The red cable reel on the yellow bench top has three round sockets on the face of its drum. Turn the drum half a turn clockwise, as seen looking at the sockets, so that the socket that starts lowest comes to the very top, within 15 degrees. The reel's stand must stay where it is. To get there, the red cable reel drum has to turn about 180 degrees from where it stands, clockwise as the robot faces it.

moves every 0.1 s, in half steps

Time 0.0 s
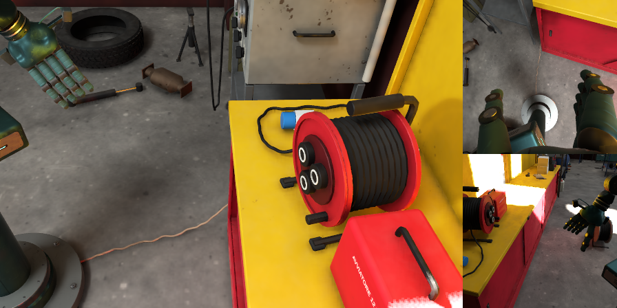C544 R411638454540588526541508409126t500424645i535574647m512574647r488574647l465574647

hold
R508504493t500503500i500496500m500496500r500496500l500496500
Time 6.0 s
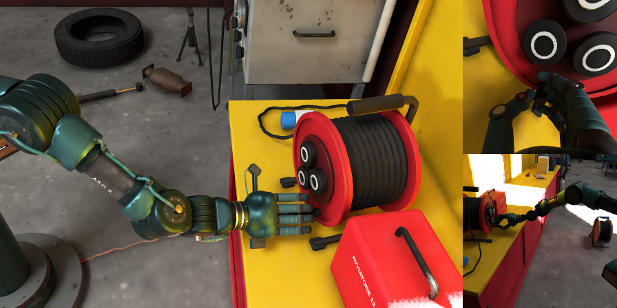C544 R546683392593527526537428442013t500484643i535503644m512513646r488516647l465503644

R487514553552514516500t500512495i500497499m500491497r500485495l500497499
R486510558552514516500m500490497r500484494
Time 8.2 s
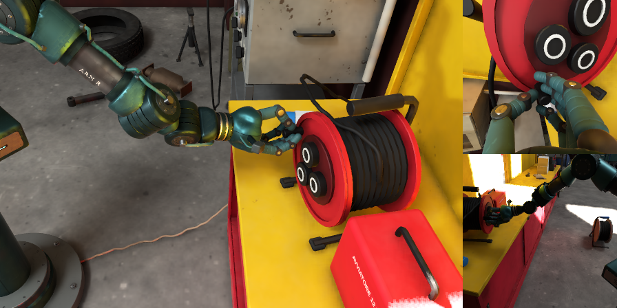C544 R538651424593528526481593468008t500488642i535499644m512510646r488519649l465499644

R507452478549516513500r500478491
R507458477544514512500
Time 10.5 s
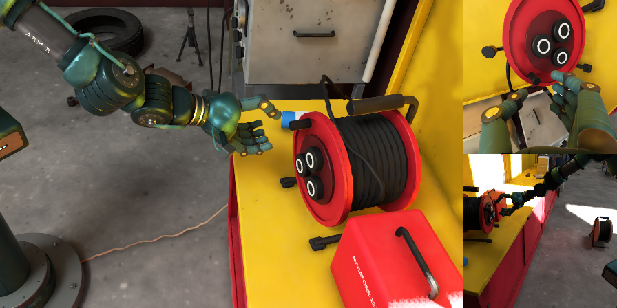C544 R522638413586544525457590493047t500467644i535528647m512531646r488532647l465528647

R450480485479492524500t500485500i500514500m500511500r500511500l500514500
R451482487479492524500t500487500i500512500m500510500r500510500l500512500
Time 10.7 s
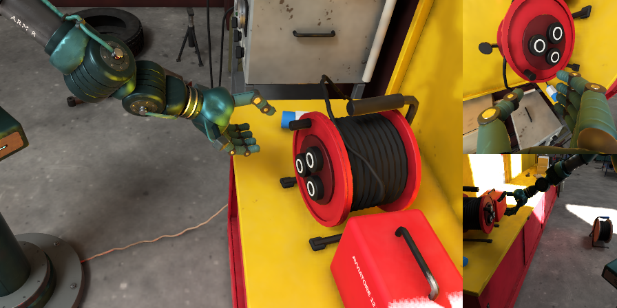C544 R517636412582552524450585485061t500460645i535537647m512537647r488539647l465537647

R454482489479492524500t500492500r500506500
R463484490482494521500t500496500i500504500m500504500l500504500
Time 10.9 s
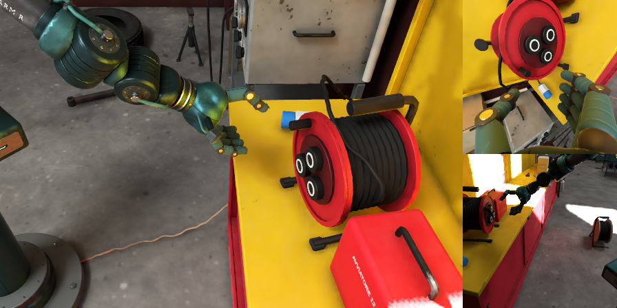C544 R512634410577561522444579477072t500454645i535543647m512542647r488544647l465543647

R474488492488494515500t500500499
R488496496494496508500
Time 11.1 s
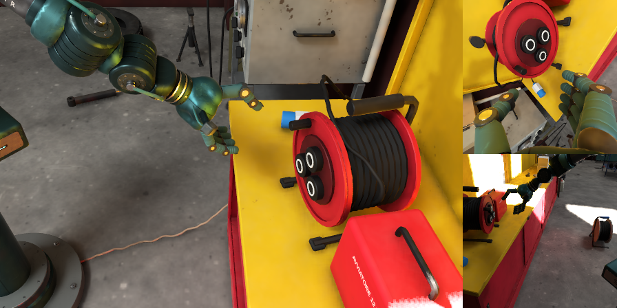C544 R509633410573566520440575473073t500453645i535544647m512544647r488544647l465544647

hold
hold
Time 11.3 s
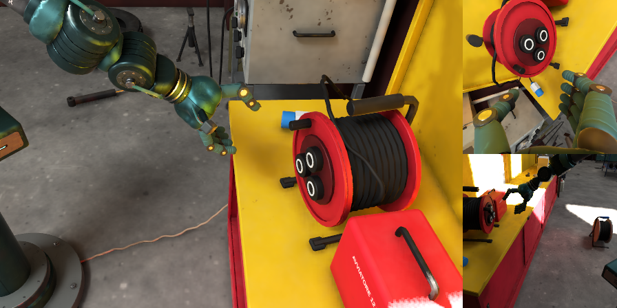C544 R508633409572567520439574471073t500454644i535544647m512544647r488544647l465544647

hold
hold
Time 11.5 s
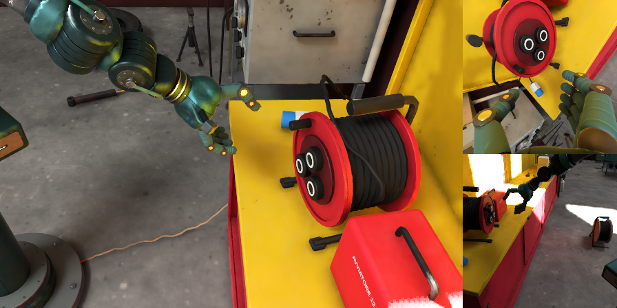C544 R508633409572567520439574472072t500454644i535544647m512544647r488544647l465544647

hold
hold
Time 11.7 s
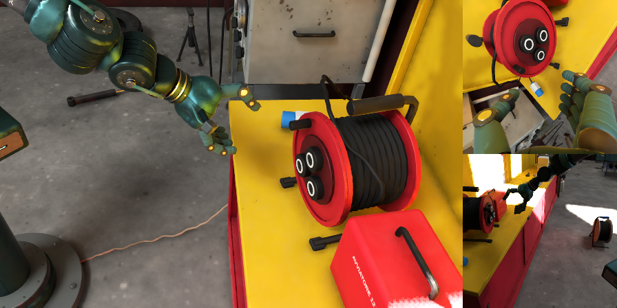C544 R508633409572567520439574472072t500454644i535544647m512544647r488544647l465544647

hold
hold
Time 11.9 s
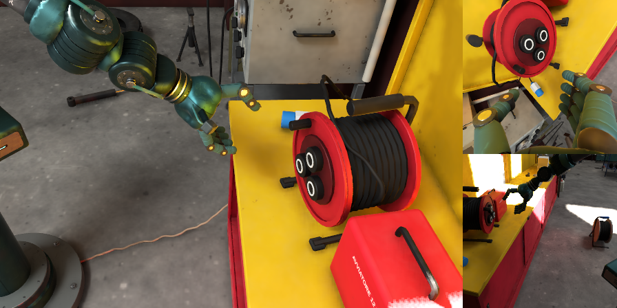C544 R508633409572567520439574472072t500454644i535544647m512544647r488544647l465544647

hold
hold
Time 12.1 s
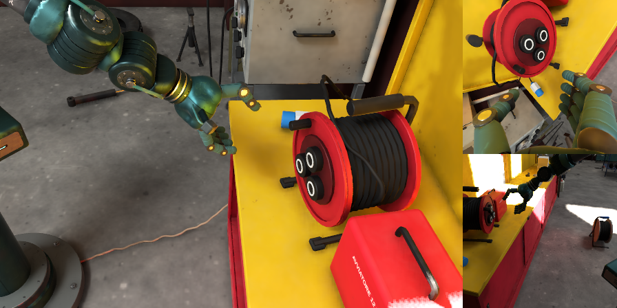C544 R508633409572567520439574472072t500454644i535544647m512544647r488544647l465544647

done
